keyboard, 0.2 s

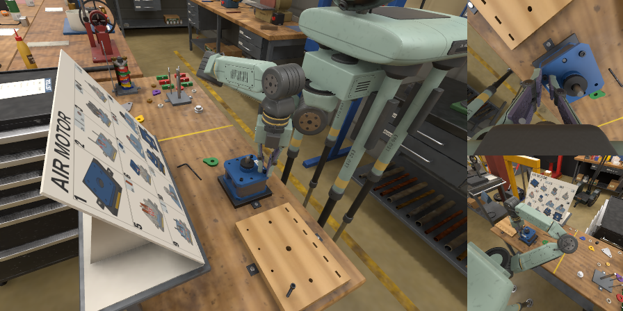R 119 443 491, 0 100 0, -99 0 14, 12. Base. Camera 524, 4 64 77, 100 -7 0

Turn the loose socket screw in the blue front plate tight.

> d2 e14 x5
